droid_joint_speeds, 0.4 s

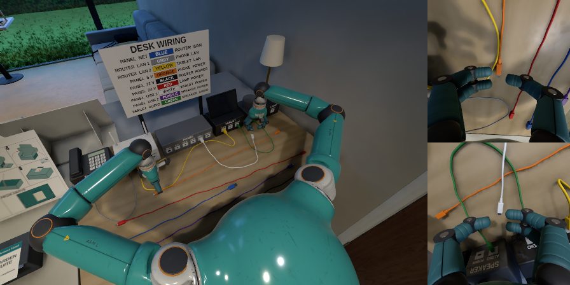R joints 100 88 -59 96 98 -95 -34, 528 -369 64, -1 0 -100, 38 93 0, 23, tips 0 -21 129, 12 18 130, -12 18 130. L joints 106 75 -61 118 97 -94 70, 465 196 51, 0 -1 -100, -100 -3 0, 20, tips 0 19 129, 12 -18 130, -12 -18 131. Torso joints 335. Base. Camera -26 190 754, 61 -33 -72, -50 -87 -1

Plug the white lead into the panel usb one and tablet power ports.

[-0.02, -0.01, 0.00, 0.02, -0.01, 0.02, 0.21, 0.85, 0.000, 0.005, 0.000, 0.000, 0.001, 0.001, 0.000, 0.000, 0.001, 0.00, 0.00, 0.00, 0.00, 0.00, 0.00, 0.00, 0.84, 0.000, 0.000, 0.000, 0.000, 0.000, 0.000, 0.000, 0.000, 0.000, 0.000, 0.000, 0.000, 0.000]
